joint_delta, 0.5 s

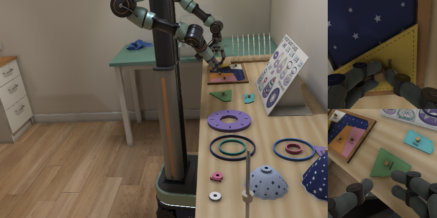R joints -63 9 131 48 -55 37, 141 -119 983, 25 59 -76, 66 -68 -31, 23, tips 0 -21 146, 12 19 147, -12 19 147. L joints -48 33 99 22 -51 8, 113 419 820, -1 8 -100, -100 3 1, 5, tips 0 11 145, 12 -10 147, -12 -12 147. Torso joints 931. Base. Camera 303 -1588 1469, -25 87 -43, 97 23 -10

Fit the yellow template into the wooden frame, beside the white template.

R500500500500500500501t500500500i500501500m500501500 L511489481498507487495t500496498i500502498m500503499 B500500500
